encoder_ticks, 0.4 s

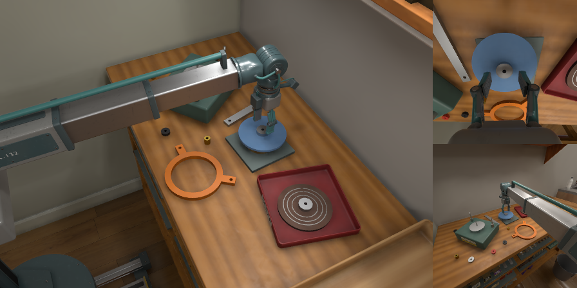R joints 6 95 200 200 0 -95 -11, 902 -95 87, 0 0 -100, 9 -100 0, 54. Torso joints 614. Base. Camera 419 -774 916, 28 60 -75, 90 -44 -1
2121,3126,200,200,2047,969,1920,54,614,0,0,2048

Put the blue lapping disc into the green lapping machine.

2121,3121,200,200,2050,974,1919,54,614,0,0,2048
